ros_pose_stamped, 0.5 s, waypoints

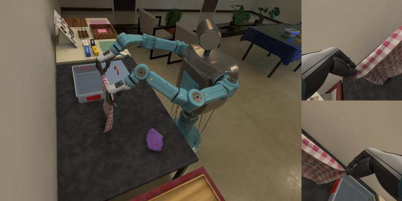R 739 -122 305, 19 1 -98, 98 2 19, 0, tips 15 41 124, 22 50 126, 3 44 124. L 738 123 288, 19 0 -98, -98 1 -19, 0, tips 13 -40 125, 22 -50 126, 3 -46 125. Base. Camera 837 677 850, -36 -62 -69, -91 39 12
right_pose: {position: {x: 0.7387, y: -0.1224, z: 0.3047}, orientation: {x: 0.698, y: 0.710, z: 0.069, w: 0.066}}
right_gripper: {position: 0.0000}
right_thumb: {thumb_x: 0.0154, thumb_y: 0.0412, thumb_z: 0.1244}
right_index: {index_x: 0.0219, index_y: 0.0503, index_z: 0.1256}
right_middle: {middle_x: 0.0032, middle_y: 0.0438, middle_z: 0.1238}
left_pose: {position: {x: 0.7380, y: 0.1227, z: 0.2876}, orientation: {x: -0.700, y: 0.708, z: -0.069, w: 0.067}}
left_gripper: {position: 0.0000}
left_thumb: {thumb_x: 0.0135, thumb_y: -0.0400, thumb_z: 0.1250}
left_index: {index_x: 0.0219, index_y: -0.0499, index_z: 0.1255}
left_middle: {middle_x: 0.0026, middle_y: -0.0457, middle_z: 0.1249}
base: {forward: 0.0000, left: 0.0000, turn_left: 0.000}

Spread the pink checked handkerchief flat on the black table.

right_pose: {position: {x: 0.7420, y: -0.1217, z: 0.3068}, orientation: {x: 0.704, y: 0.703, z: 0.074, w: 0.071}}
right_thumb: {thumb_x: 0.0180, thumb_y: 0.0675, thumb_z: 0.1121}
right_index: {index_x: 0.0191, index_y: 0.0324, index_z: 0.1172}
right_middle: {middle_x: 0.0051, middle_y: 0.0384, middle_z: 0.1204}
left_pose: {position: {x: 0.7411, y: 0.1248, z: 0.2896}, orientation: {x: -0.703, y: 0.704, z: -0.071, w: 0.070}}
left_thumb: {thumb_x: 0.0179, thumb_y: -0.0684, thumb_z: 0.1116}
left_index: {index_x: 0.0187, index_y: -0.0309, index_z: 0.1165}
left_middle: {middle_x: 0.0049, middle_y: -0.0382, middle_z: 0.1204}
base: {forward: 0.0000, left: 0.0002, turn_left: 0.000}
